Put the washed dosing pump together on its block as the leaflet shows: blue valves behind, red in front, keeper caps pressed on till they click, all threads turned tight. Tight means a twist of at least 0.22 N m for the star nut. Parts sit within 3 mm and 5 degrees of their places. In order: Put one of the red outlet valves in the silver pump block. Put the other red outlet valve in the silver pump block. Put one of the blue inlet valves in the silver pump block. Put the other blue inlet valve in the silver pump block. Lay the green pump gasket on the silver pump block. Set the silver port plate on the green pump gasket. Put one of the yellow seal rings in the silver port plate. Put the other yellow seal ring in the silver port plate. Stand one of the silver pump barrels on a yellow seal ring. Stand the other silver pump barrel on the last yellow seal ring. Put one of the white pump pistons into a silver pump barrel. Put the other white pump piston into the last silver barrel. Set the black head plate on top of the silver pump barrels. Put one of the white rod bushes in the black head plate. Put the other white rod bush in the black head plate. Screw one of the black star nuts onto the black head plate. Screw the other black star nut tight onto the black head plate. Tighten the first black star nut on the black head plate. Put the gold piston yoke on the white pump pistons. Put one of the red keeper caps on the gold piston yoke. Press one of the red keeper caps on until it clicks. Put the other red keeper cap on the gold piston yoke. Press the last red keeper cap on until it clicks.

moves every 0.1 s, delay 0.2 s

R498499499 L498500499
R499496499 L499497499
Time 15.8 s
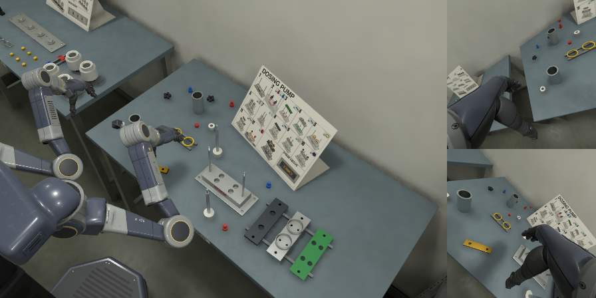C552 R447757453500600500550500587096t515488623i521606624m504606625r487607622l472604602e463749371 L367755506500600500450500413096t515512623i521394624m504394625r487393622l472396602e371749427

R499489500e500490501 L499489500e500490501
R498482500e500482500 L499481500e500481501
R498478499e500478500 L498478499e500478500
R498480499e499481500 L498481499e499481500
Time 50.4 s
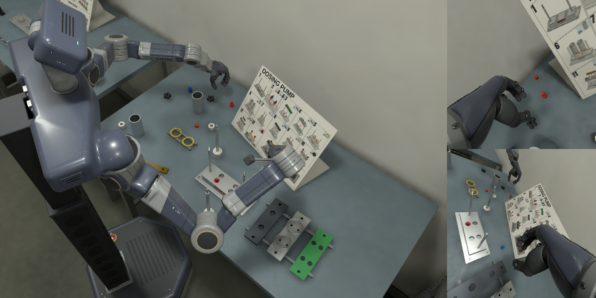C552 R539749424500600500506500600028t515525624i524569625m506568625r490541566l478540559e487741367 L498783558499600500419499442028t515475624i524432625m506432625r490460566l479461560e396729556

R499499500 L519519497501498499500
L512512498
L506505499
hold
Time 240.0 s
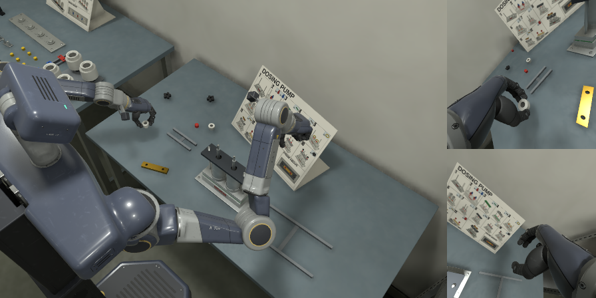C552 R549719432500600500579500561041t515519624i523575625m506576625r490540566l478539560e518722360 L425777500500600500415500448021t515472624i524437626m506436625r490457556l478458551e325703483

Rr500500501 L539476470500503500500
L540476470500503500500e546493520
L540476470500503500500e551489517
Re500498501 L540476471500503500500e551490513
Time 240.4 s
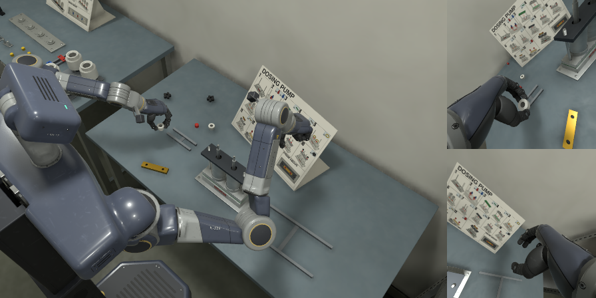C552 R549720432500600500579500561043t515518625i523576626m506576626r490540566l479539559e518722360 L442766487500600500412500452021t515472624i524437626m506436625r490457556l478458551e340703492

L540476471500503500500e552489509
L539477471500503500500e551489505
L539476470500503499500e552488500
L540476470499503499500
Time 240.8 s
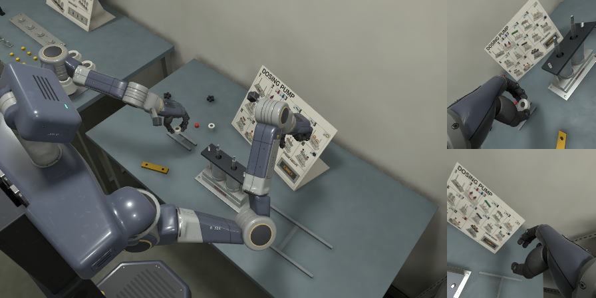C552 R550719432500600500579500561043t515518625i523576626m506576626r490540567l479539559e518722360 L460756475500600500410500456021t515472624i524437626m506436625r490457556l478458551e362698498

L540475471500503499500
L539476471500503500500e549490489
L539476471500503500500e547486485
L539476471500503499500e545489482
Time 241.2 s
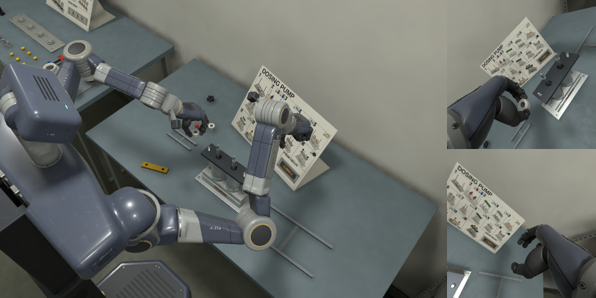C552 R550720431500600500579500561043t515518625i523576626m506576626r490540567l479539559e518722360 L478746462500600500409500460021t515472624i524437626m506436625r490457556l478458551e385693496

L539476471500503499500e543490479
L538477471500503500500e542491476
L535485473500503500500e536496477
L531494476500503499500e530501479
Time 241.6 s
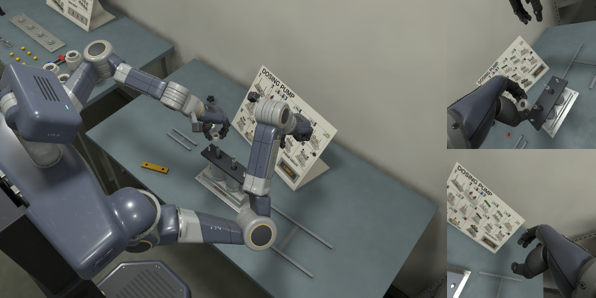C552 R550720431500600500579500561043t515518625i523576626m506576626r490540567l479539559e518722360 L495736449500600500407500464021t515472624i524437626m506436625r490457556l478458551e404688488

L522509483500503499500e521506485
L513520490500503499500
L505522496500502499500
L500518499500501499500
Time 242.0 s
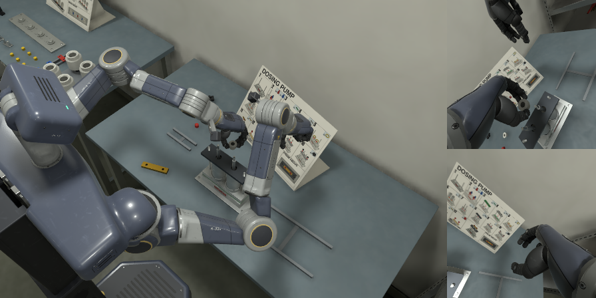C552 R550720431500600500579500561043t515518625i523576626m506576626r490540567l479539559e518722360 L507735440499600500405499468021t515472624i524437626m506436625r490457556l478458551e418687479

L498510499
hold
hold
hold
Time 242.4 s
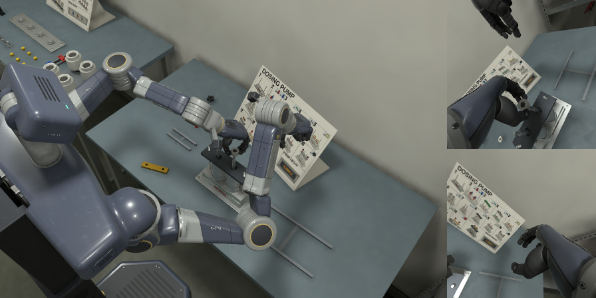C552 R550720431500600500579500561043t515518625i523576626m506576626r490540567l479539559e518722360 L509743439500600500405500470021t515472624i524437626m506436625r490457556l478458551e419692479

Lt500488497i499507498
hold
hold
hold
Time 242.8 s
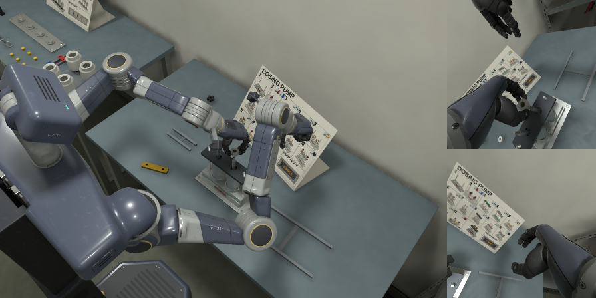C552 R550720431500600500579500561043t515518625i523576626m506576626r490540567l479539559e518722360 L509743439500600500405500470021t515472624i524437626m506436625r490457556l478458551e419692479

L498499500
R497499501 L497499501
hold
Lt503488497i498507498
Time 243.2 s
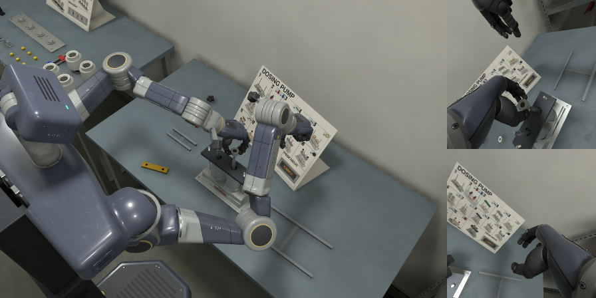C552 R550720431500600500579500561043t515518625i523576626m506576626r490540567l479539559e518722360 L509743439500600500405500470021t514472624i524438626m506435625r490457556l478458551e419692479

hold
hold
L498501498
L497503497
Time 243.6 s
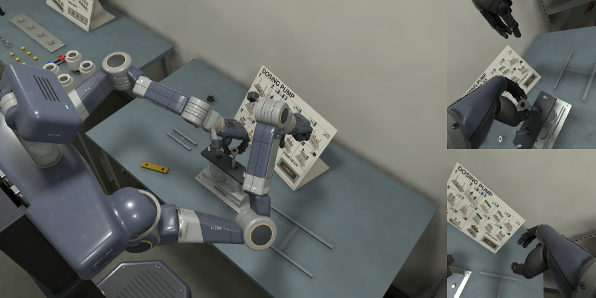C552 R549720432500600500579500561043t515518625i523576626m506576626r490540567l479539559e518722360 L508742439500600500405500470021t515472624i523437626m506435625r490457556l478458551e419692479

L498504498499500502500
L500505500498500505500
L501506501497500507500
L501507501497500507500
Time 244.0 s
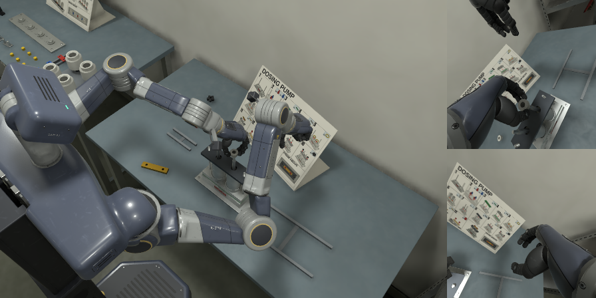C552 R549720432500600500579500561043t515518625i523576626m506576626r490540567l479539559e518722360 L508744439498600499405498470021t515472624i523437626m506436625r490457556l478458551e419692479

L503508501498500506500
L503509501498500506500
L501510501
L499509500500500499500e500501500
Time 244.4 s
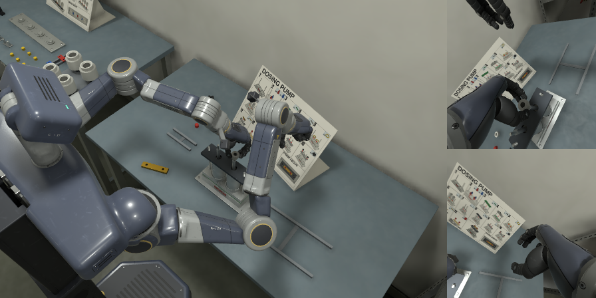C552 R549720432500600500579500561043t515518625i523576626m506576626r490540567l479539559e518722360 L510748439488599495406487470021t515472624i523437626m506436625r490457556l478458551e423695476

L497507500502500495500e496500504
R497498500 L495505500503500492500
L494506499502500493500
L494508499502500494500
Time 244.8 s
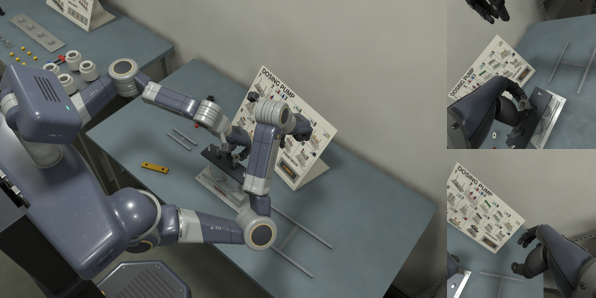C552 R549720432500600500579500561043t515518625i523576626m506576626r490540567l479539559e518722360 L510752439490599496405489470021t515472624i523437626m506436625r490457556l478458551e423695476

L495510498502500495500
L496513499501500496500
L497515499
L497516500500500499500
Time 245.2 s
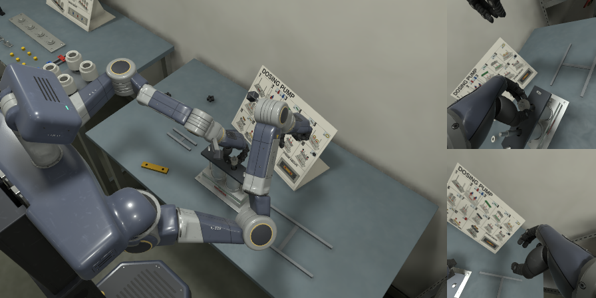C552 R549719432500600500579500561043t515518625i523576626m506576626r490540567l479539559e518722360 L508756439499600499405498470021t515472624i523437626m506436625r490457556l478458551e420697478

L498514500
L498511500
L498506500e501502499
Lt500488497e500499500
